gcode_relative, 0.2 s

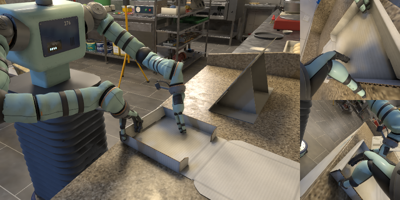R 465 -77 31, 10 -6 -99, 10 99 -5, 53, tips 13 5 104, 16 70 106, 4 73 105. L 583 97 21, 15 27 -95, -46 87 17, 81, tips 12 14 102, 17 -88 104, 3 -90 105. Base. Camera 876 -640 516, -45 77 -45, 86 50 -1

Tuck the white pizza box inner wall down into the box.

T1 G91 G1 X-2.6 Y-1.6 Z0.2 A1.5 B1.0 C-4.0 S66.1
T1 M100 (thumb) -0.1 -8.4 -0.1
T1 M100 (index) 0.0 6.9 -0.1
T1 M100 (middle) 0.0 6.8 0.0
T2 G91 G1 X-0.1 Y0.0 Z-2.7 A0.0 B0.0 C0.0 S75.3
T2 M100 (thumb) 0.4 -1.2 0.0
